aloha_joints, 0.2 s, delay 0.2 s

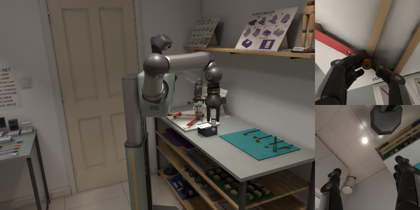R joints 163 60 -142 129 -85 33 55, 379 -346 374, 0 -1 -100, 0 100 -1, 126, tips 0 -75 145, 23 74 147, 0 74 147, -23 74 147. L joints 41 101 -78 83 -55 12 -6, 259 713 73, 0 0 -100, -12 99 0, 21, tips 0 19 145, 23 -15 146, 0 -20 147, -23 -15 146. Torso joints 788. Base. Camera 362 -1512 800, -20 94 -27, 98 19 -5
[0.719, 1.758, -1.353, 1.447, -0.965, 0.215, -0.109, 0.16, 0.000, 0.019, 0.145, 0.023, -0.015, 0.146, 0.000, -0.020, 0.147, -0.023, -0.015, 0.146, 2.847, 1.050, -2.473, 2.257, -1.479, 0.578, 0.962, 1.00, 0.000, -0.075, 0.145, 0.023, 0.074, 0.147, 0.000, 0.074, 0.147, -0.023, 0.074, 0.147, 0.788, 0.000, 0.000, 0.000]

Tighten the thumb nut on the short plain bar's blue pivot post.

[0.668, 1.758, -1.316, 1.446, -0.953, 0.225, -0.957, 0.04, 0.000, 0.012, 0.143, 0.023, -0.013, 0.146, 0.000, -0.012, 0.145, -0.023, -0.013, 0.146, 2.848, 1.048, -2.476, 2.256, -1.477, 0.578, 0.961, 1.00, 0.000, -0.075, 0.145, 0.023, 0.074, 0.147, 0.000, 0.074, 0.147, -0.023, 0.074, 0.147, 0.788, 0.000, 0.000, 0.001]
